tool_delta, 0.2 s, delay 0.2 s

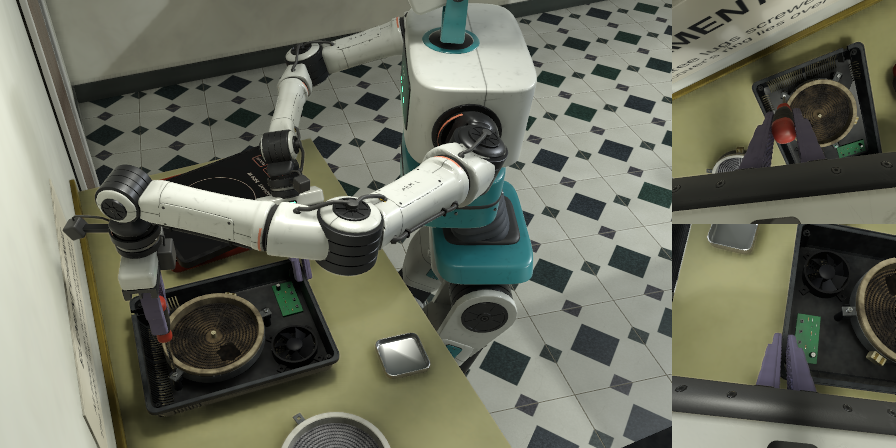R -64 980 922, 16 87 -47, -94 0 -34, 8. L -278 828 681, 0 100 0, -12 0 99, 27. Base. Camera 1035, 0 68 74, 100 0 0

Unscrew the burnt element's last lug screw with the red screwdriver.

R500498500502500499497 L500500500500500603473 B500500500
